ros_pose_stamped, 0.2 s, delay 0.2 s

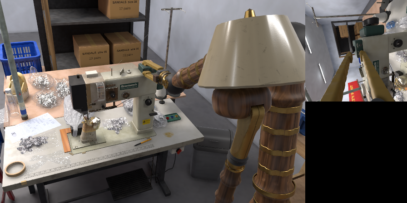R 655 682 461, 69 69 -22, -15 -16 -98, 33. Camera -536 227 1061, 80 27 -53, 36 -93 7
pose: {position: {x: 0.6551, y: 0.6819, z: 0.4615}, orientation: {x: -0.722, y: 0.298, z: -0.241, w: 0.576}}
gripper: {position: 0.0329}

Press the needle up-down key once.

pose: {position: {x: 0.6494, y: 0.6754, z: 0.4610}, orientation: {x: -0.718, y: 0.298, z: -0.242, w: 0.581}}
gripper: {position: 0.0327}
